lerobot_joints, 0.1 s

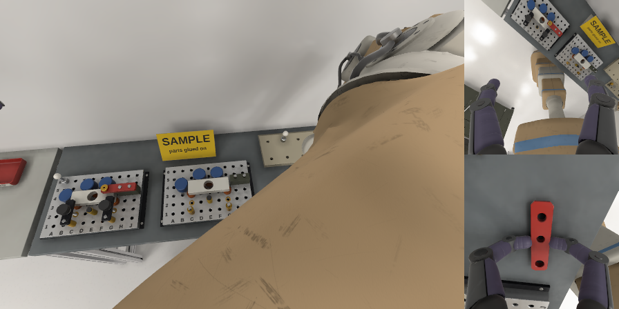R joints 28 60 -113 113 -10 -49 -35, 64 -340 -2, 0 0 -100, -81 59 0, 21, tips 0 -21 129, 0 17 130. L joints 147 -10 -136 74 -50 68 -95, 402 76 527, 0 0 -100, 0 -100 0, 126, tips 0 75 146, 0 -74 147. Torso joints 670. Base. Head -49 60. Camera 58 -53 722, 33 -37 -87, -75 -66 0
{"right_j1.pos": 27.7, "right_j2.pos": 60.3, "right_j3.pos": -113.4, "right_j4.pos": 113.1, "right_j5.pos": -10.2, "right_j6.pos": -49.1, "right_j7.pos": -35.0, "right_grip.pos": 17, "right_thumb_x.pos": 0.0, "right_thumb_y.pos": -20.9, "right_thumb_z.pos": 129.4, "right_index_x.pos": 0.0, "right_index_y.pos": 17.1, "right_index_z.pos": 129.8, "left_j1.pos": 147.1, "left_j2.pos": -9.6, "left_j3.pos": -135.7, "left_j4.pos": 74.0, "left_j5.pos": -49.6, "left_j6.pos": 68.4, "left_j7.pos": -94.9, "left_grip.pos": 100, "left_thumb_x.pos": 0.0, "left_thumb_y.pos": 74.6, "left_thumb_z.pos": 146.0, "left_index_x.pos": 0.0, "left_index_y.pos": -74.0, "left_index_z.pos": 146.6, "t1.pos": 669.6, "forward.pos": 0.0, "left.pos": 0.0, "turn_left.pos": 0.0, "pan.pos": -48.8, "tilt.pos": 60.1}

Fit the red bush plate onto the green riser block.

{"right_j1.pos": 28.0, "right_j2.pos": 61.0, "right_j3.pos": -113.3, "right_j4.pos": 114.5, "right_j5.pos": -10.8, "right_j6.pos": -49.7, "right_j7.pos": -34.7, "right_grip.pos": 5, "right_thumb_x.pos": 0.0, "right_thumb_y.pos": -13.6, "right_thumb_z.pos": 126.6, "right_index_x.pos": 0.0, "right_index_y.pos": 6.1, "right_index_z.pos": 124.7, "left_j1.pos": 147.1, "left_j2.pos": -9.5, "left_j3.pos": -135.7, "left_j4.pos": 74.0, "left_j5.pos": -49.6, "left_j6.pos": 68.4, "left_j7.pos": -94.9, "left_grip.pos": 100, "left_thumb_x.pos": 0.0, "left_thumb_y.pos": 74.6, "left_thumb_z.pos": 146.0, "left_index_x.pos": 0.0, "left_index_y.pos": -74.0, "left_index_z.pos": 146.6, "t1.pos": 669.7, "forward.pos": 0.0, "left.pos": 0.0, "turn_left.pos": 0.0, "pan.pos": -48.8, "tilt.pos": 60.1}
